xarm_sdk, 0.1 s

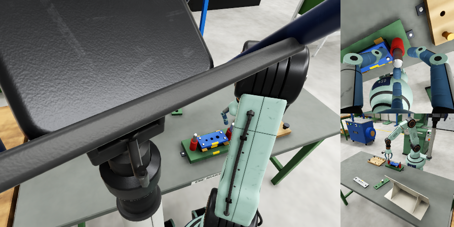R 291 -251 120, 1 0 -100, -82 -57 -1, 44, tips 0 -30 146, 26 15 147, -26 15 146. Base. Camera -119 211 759, 64 -25 -73, -33 -94 3
arm.set_servo_cartesian([291.4, -251.4, 119.8, -179.5, -0.6, -55.5])
arm.set_gripper_position(264)
arm.move_thumb(0.0, -30.0, 146.1)
arm.move_index(26.4, 14.9, 146.8)
arm.move_middle(-26.2, 14.6, 146.5)
base.move(0.0, 0.0, 0.0)

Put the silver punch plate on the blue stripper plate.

arm.set_servo_cartesian([299.1, -243.5, 148.3, -179.8, -0.7, -46.9])
arm.set_gripper_position(484)
arm.move_thumb(0.0, -52.0, 146.2)
arm.move_index(44.7, 26.0, 146.8)
arm.move_middle(-45.4, 26.3, 146.5)
base.move(-0.1, 0.1, 0.0)
